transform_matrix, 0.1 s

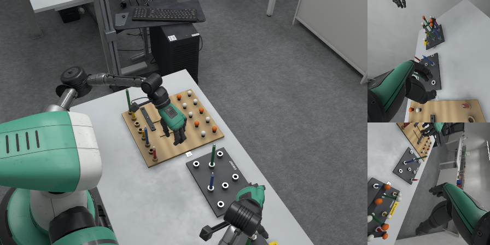R 540 -309 328, 46 -27 -84, 31 94 -13, 96, tips 15 -12 123, 21 106 124, 4 106 125, -13 107 122, -28 104 102. L 490 127 179, 0 -3 -100, -34 94 -2, 32, tips 15 -23 125, 24 -71 126, 6 -70 125, -10 -41 66, -21 -39 60. Base. Camera 180 -571 1211, 29 56 -78, 89 -45 1
right matrix: -0.831 0.311 0.462 0.540 0.200 0.941 -0.273 -0.309 -0.519 -0.134 -0.844 0.328; gripper: 0.096; thumb: 0.015 -0.012 0.123; index: 0.021 0.106 0.124; middle: 0.004 0.106 0.125; ring: -0.013 0.107 0.122; little: -0.028 0.104 0.102
left matrix: -0.941 -0.340 0.002 0.490 -0.340 0.940 -0.025 0.127 0.007 -0.024 -1.000 0.179; gripper: 0.032; thumb: 0.015 -0.023 0.125; index: 0.024 -0.071 0.126; middle: 0.006 -0.070 0.125; ring: -0.010 -0.041 0.066; little: -0.021 -0.039 0.060
base: 0.000 0.000 0.000

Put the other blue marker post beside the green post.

right matrix: -0.830 0.311 0.462 0.540 0.200 0.941 -0.274 -0.309 -0.520 -0.135 -0.844 0.329
left matrix: -0.941 -0.338 -0.003 0.469 -0.338 0.941 -0.012 0.178 0.007 -0.011 -1.000 0.176; ring: -0.010 -0.041 0.065
